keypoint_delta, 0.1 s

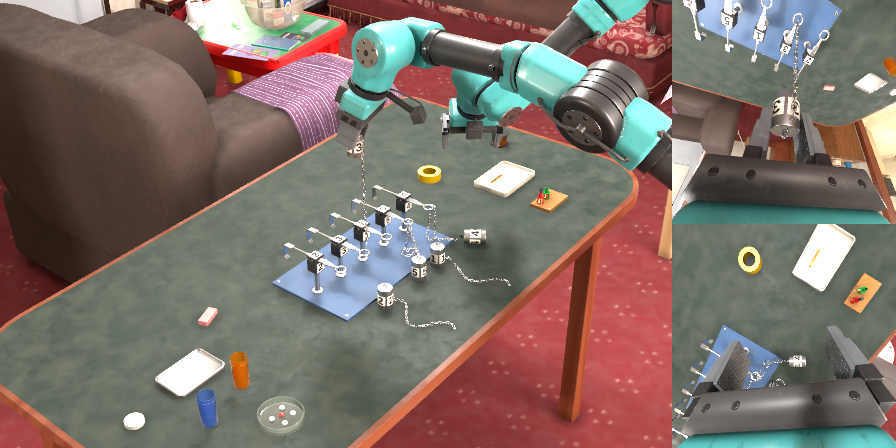R 239 941 1779, 0 90 43, 100 1 -2, 94. L -7 806 1555, -30 94 16, -46 0 -89, 29. Camera 1140, -2 54 84, 100 4 0

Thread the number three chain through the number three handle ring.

R500500500500500500500500500 L500499500514501526487501473
